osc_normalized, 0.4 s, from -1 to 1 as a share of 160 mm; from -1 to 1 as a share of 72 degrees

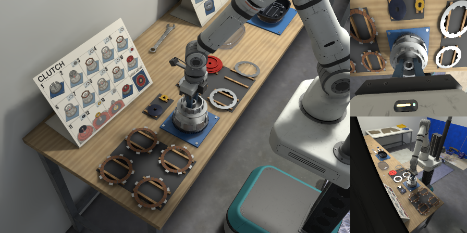R 473 239 123, 0 1 -100, 3 -100 -1, 25. Base. Camera 42 1013 1118, 34 -53 -77, -83 -56 2

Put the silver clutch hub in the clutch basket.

[0.015, -0.015, -0.009, 0.000, 0.000, 0.000, 1.00, 0.000, 0.000, 0.000]
